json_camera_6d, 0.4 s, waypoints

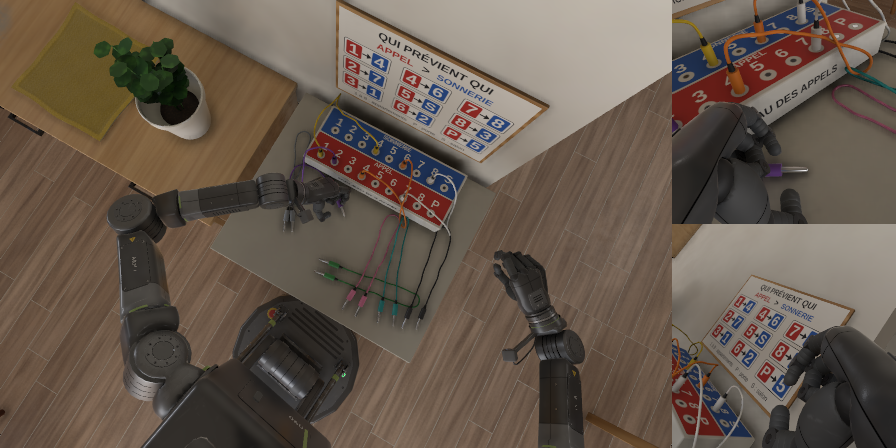R 359 77 852, -35 -62 71, -26 -66 -71, 10, tips 17 29 106, 18 65 108, 6 43 74, -10 41 66, -21 39 60. L 1 -38 1032, 31 50 81, -76 65 -11, 21, tips 17 -22 106, 17 -72 108, 7 -44 74, -10 -40 66, -22 -39 60. Base. Camera 1050, 0 -15 -99
{"right": {"position": [0.359, 0.077, 0.852], "rotation": [-0.900, 0.430, -0.065, -0.263, -0.658, -0.706], "gripper": 0.010, "thumb": [0.017, 0.029, 0.106], "index": [0.018, 0.065, 0.108], "middle": [0.006, 0.043, 0.074], "ring": [-0.010, 0.041, 0.066], "little": [-0.021, 0.039, 0.060]}, "left": {"position": [0.001, -0.038, 1.032], "rotation": [0.578, 0.580, -0.574, -0.755, 0.647, -0.107], "gripper": 0.021, "thumb": [0.017, -0.022, 0.106], "index": [0.017, -0.072, 0.108], "middle": [0.007, -0.044, 0.074], "ring": [-0.010, -0.040, 0.066], "little": [-0.022, -0.039, 0.060]}, "base": [0.000, 0.000, 0.000]}

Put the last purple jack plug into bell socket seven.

{"right": {"position": [0.359, 0.077, 0.852], "rotation": [-0.900, 0.431, -0.064, -0.264, -0.657, -0.706], "gripper": 0.011, "thumb": [0.017, 0.029, 0.106], "index": [0.017, 0.065, 0.108], "middle": [0.006, 0.043, 0.074], "ring": [-0.010, 0.041, 0.065], "little": [-0.022, 0.039, 0.059]}, "left": {"position": [0.004, -0.054, 1.036], "rotation": [0.493, 0.627, -0.603, -0.824, 0.559, -0.093], "gripper": 0.016, "thumb": [0.017, -0.026, 0.107], "index": [0.017, -0.065, 0.107], "middle": [0.007, -0.044, 0.075], "ring": [-0.010, -0.041, 0.066], "little": [-0.021, -0.039, 0.060]}, "base": [0.000, 0.000, 0.000]}
